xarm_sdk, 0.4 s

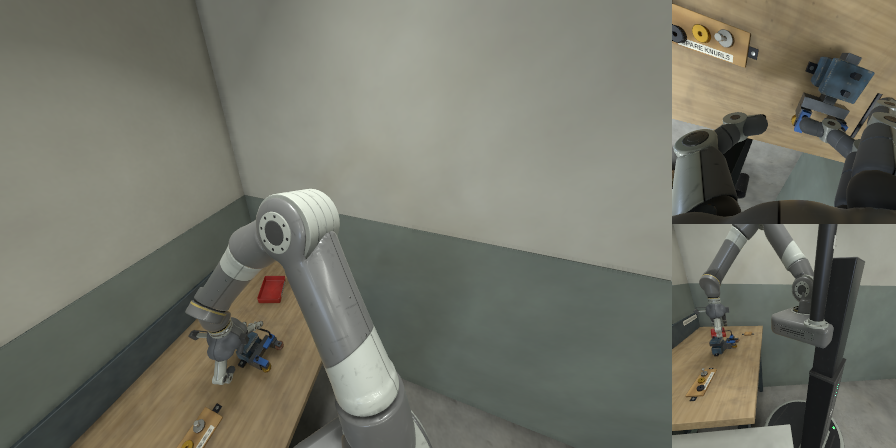R 475 229 174, -1 1 -100, 83 -56 -2, 39, tips 0 -32 158, 30 119 162, 0 30 160, -30 125 157. Base. Camera 18 115 936, 73 -39 -56, -47 -88 0
arm.set_servo_cartesian([474.5, 228.9, 173.6, -178.9, -0.2, 55.9])
arm.set_gripper_position(218)
arm.move_thumb(0.0, -32.5, 157.5)
arm.move_index(30.3, 118.5, 162.4)
arm.move_middle(0.0, 29.8, 159.8)
arm.move_ring(-30.3, 124.6, 157.0)
base.move(0.0, 0.0, 0.0)

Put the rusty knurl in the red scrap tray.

arm.set_servo_cartesian([505.6, 138.7, 165.2, -179.5, -0.2, 55.9])
arm.set_gripper_position(219)
arm.move_thumb(0.0, -32.6, 157.4)
arm.move_index(30.3, 124.1, 157.6)
arm.move_middle(0.0, 29.8, 160.3)
arm.move_ring(-30.3, 124.0, 157.1)
